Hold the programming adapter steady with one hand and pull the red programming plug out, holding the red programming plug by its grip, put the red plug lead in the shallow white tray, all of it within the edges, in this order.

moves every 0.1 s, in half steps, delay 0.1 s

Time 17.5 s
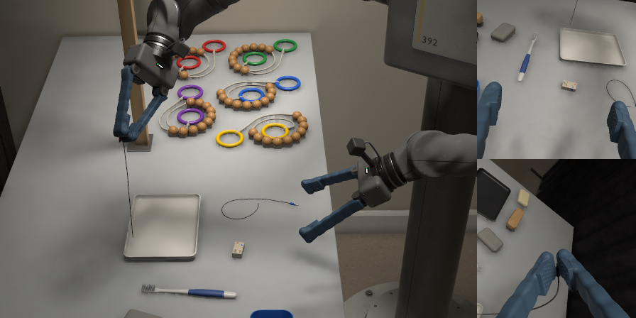C537 R442704541469547418439424480003e536633599 L523746536417556508510500599124e656693510

hold
hold
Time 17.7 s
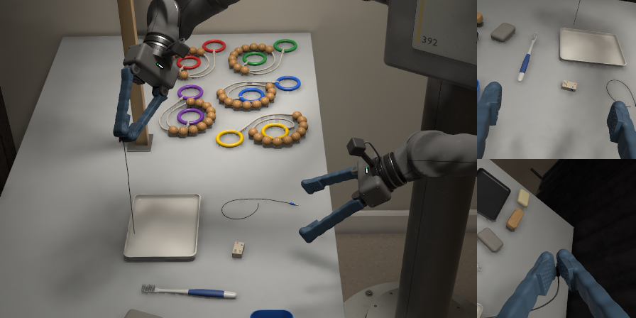C537 R442704541469547418439424480003e536633599 L523746536417556508510500599124e656693510

hold
hold
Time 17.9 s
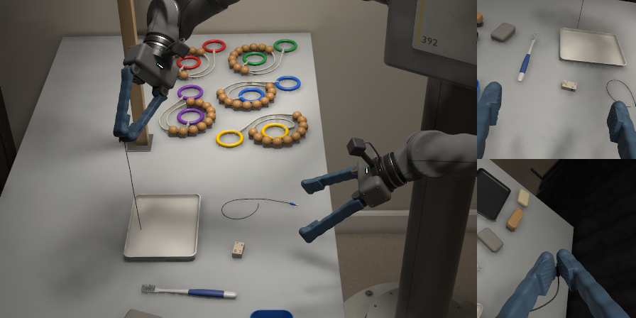C537 R442704541469547418439424480003e536633599 L523746536417556508510500599124e656693510

hold
hold
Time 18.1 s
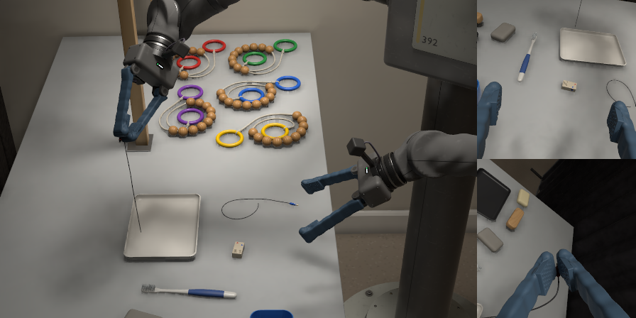C537 R442704541469547418439424480003e536633599 L523746536417556508510500599124e656693510

hold
hold
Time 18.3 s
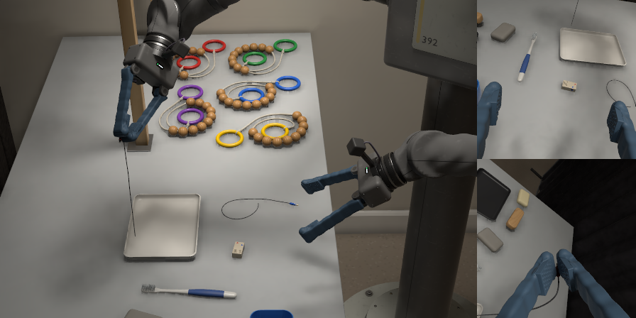C537 R442704541469547418439424480003e536633599 L523746536417556508510500599124e656693510

hold
hold
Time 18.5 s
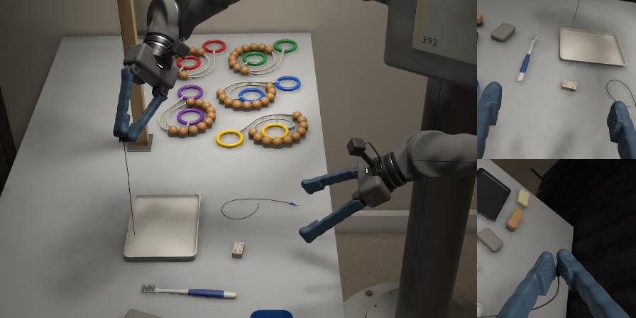C537 R442704541469547418439424480003e536633599 L523746536417556508510500599124e656693510

hold
hold
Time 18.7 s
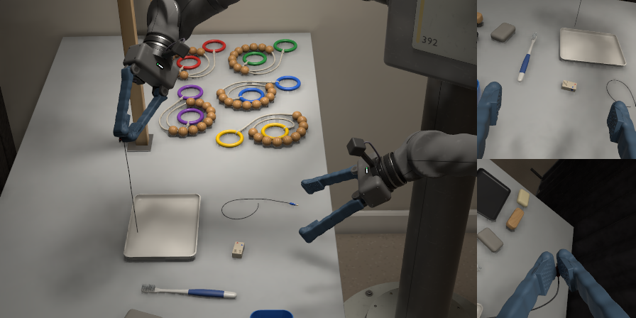C537 R442704541469547418439424480003e536633599 L523746536417556508510500599124e656693510

R500502500499500498500
R504518500498502496500
R508538503496504491500
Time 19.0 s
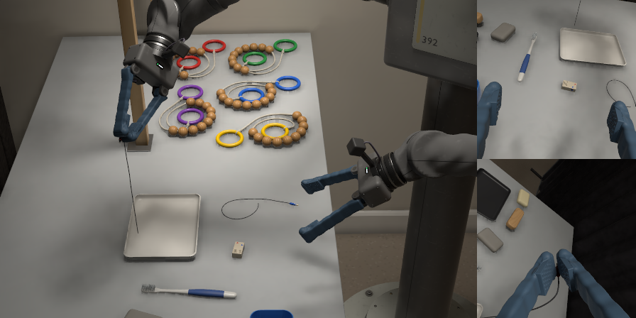C537 R442704541469547418439424480003e536633599 L523746536417556508510500599124e656693510

R511564511494508485500
R510582519491510480500
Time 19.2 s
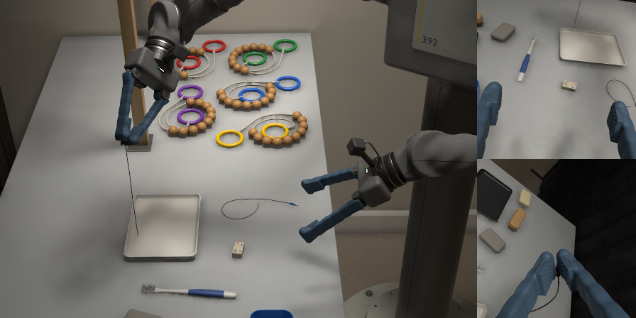C537 R443707541469547417437425481003e535634598 L523746536417556508510500599124e656693510

R509596535491512473500e457528501
R505602548489514470500e443530509
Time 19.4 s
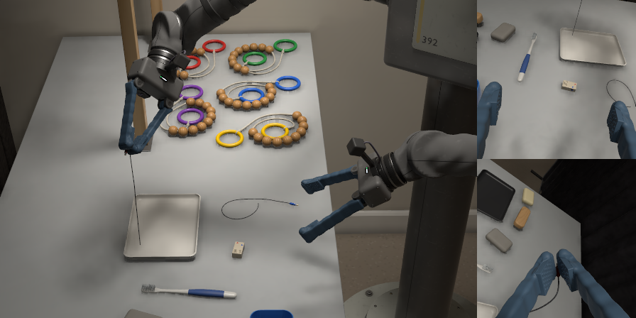C537 R444714543469547417432428485003e534636597 L523746536417556508510500599124e656693510

R503606558488514466500e441544504
R504608559487514464500e446560495
